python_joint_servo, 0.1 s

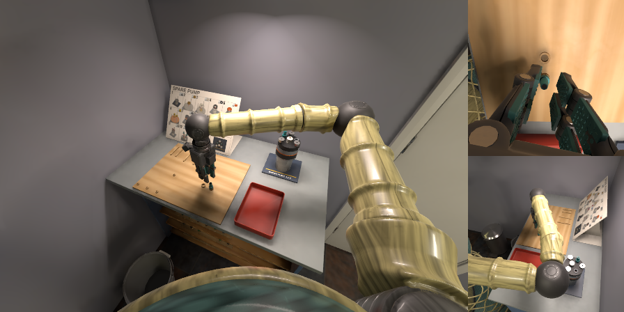R joints 92 34 86 116 -90 -87 43, 628 -19 976, -1 -1 -100, 61 -79 0, 23. Torso joints 676. Base. Head -13 43. Camera 131 -19 1530, 71 -16 -68, -23 -97 0
arm.servo_j([1.600, 0.600, 1.504, 2.017, -1.566, -1.521, 0.756])
arm.gripper.move(0.023)
torso.move(0.676)
base.move(0.000, 0.000, 0.000)
head.move(-0.227, 0.748)

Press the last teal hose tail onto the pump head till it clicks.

arm.servo_j([1.594, 0.601, 1.506, 2.014, -1.569, -1.522, 0.788])
torso.move(0.668)
